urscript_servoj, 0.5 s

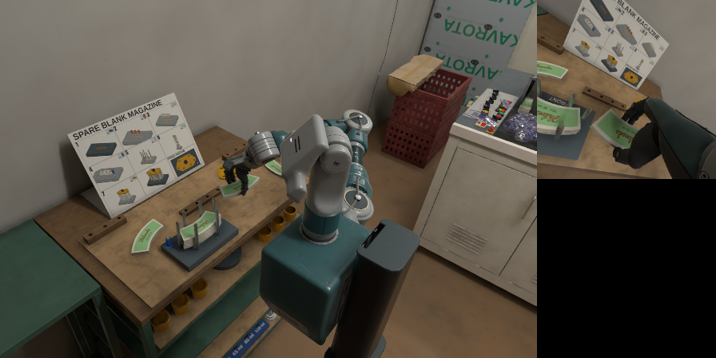R joints 105 64 -90 137 67 -93 85, 437 -181 159, 0 -1 -100, 97 -25 0, 46, tips 15 15 124, 24 76 125, 7 77 126, -10 42 56, -22 42 51. Torso joints 634. Base. Camera -206 537 936, 47 -64 -61, -78 -62 5
servoj([1.8277, 1.1222, -1.5748, 2.3929, 1.1611, -1.6166, 1.4908])
rq_move(132)
set_thumb([0.015, 0.015, 0.124])
set_index([0.024, 0.076, 0.125])
set_middle([0.007, 0.077, 0.126])
set_ring([-0.010, 0.042, 0.056])
set_little([-0.022, 0.042, 0.051])
set_torso([0.634])
set_base([0.000, 0.000, 0.0000])

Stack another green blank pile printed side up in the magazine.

servoj([1.8769, 0.6770, -1.5377, 2.2448, 1.2559, -1.7182, 1.7013])
rq_move(171)
set_thumb([0.016, 0.027, 0.122])
set_index([0.023, 0.071, 0.125])
set_middle([0.006, 0.071, 0.124])
set_little([-0.022, 0.042, 0.050])
